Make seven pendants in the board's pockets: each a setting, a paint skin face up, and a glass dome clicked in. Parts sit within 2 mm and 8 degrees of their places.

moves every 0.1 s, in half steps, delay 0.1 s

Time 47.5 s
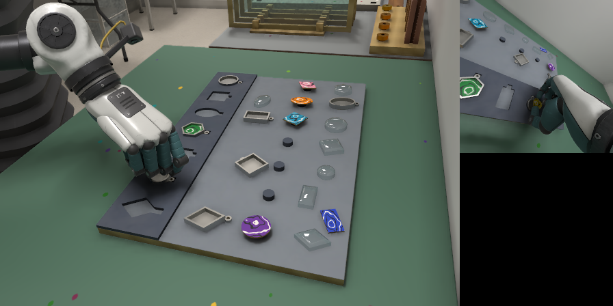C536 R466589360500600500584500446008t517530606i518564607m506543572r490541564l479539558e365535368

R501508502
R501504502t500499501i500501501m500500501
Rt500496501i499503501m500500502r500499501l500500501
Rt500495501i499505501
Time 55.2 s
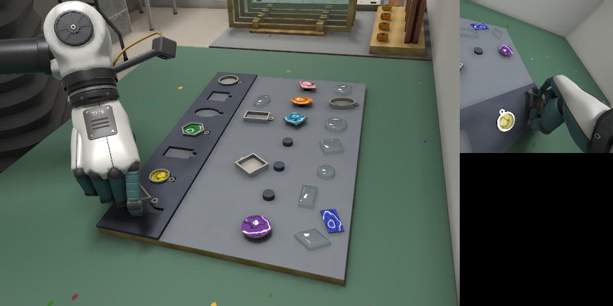C536 R461588345500600500530500405016t518525606i517567608m506544564r490542558l478541552e372535369

hold
hold
R497508499
R497516499500498500500
R497520499
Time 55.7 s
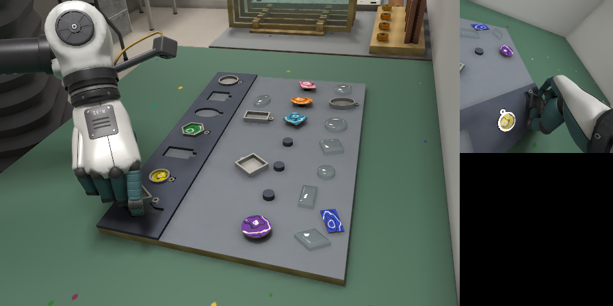C536 R461589345500600500530500405016t518525606i517567608m506544564r490542558l478541552e372535370

R500514500t499502499
R501508502
R502502504
R501500506
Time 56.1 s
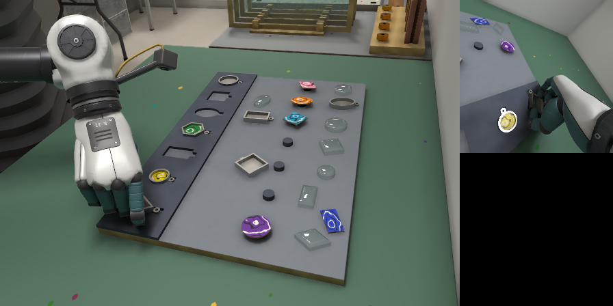C536 R461593344500600500531500405016t517525607i517567608m506544564r490542558l478541552e372536371

R502498508i500496499
Rt500501500i500499500
R502498504t500499500i500501500
Rt500496500i500503500
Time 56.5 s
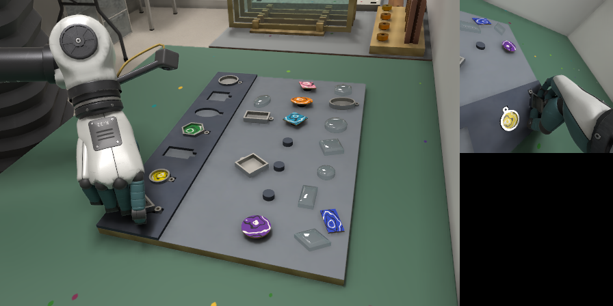C536 R461593345500600500531500405016t517525607i517568608m506544564r490542558l478541552e372536372

Rt500495500i500504500
hold
Rt500499500
hold
